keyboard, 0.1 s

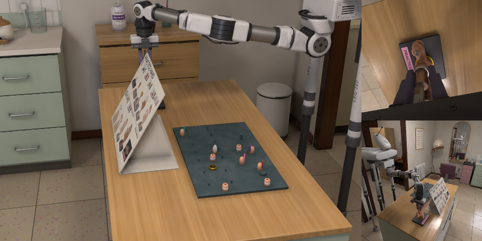R -150 662 1941, 0 100 0, 99 0 17, 24. Base. Camera 825, 0 43 90, 100 0 0

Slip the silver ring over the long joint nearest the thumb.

> f1 z11
